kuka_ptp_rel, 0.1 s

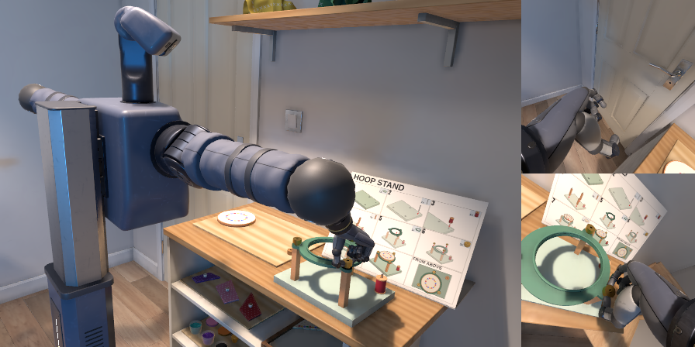R joints 43 96 -66 133 41 -51 69, 402 -383 130, -1 0 -100, 98 -17 -1, 9, tips 17 30 106, 18 64 108, 7 45 62, -10 42 56, -22 42 51. L joints 66 118 -94 140 13 -50 154, 378 491 212, 68 -18 -71, -26 -97 0, 39, tips 15 -10 115, 15 -84 116, 6 -43 74, -10 -40 66, -21 -39 60. Torso joints 718. Base. Camera -348 -893 600, 64 72 -26, 76 -65 4

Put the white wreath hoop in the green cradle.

R: PTP_REL {A1 0.52, A2 -4.64, A3 1.05, A4 0.30, A5 -0.75, A6 -12.06, A7 10.35}
R: GRIP(0.0)
L: PTP_REL {A1 -0.01, A2 -0.06, A3 0.01, A4 -0.03, A5 0.03, A6 -0.03, A7 -0.01}
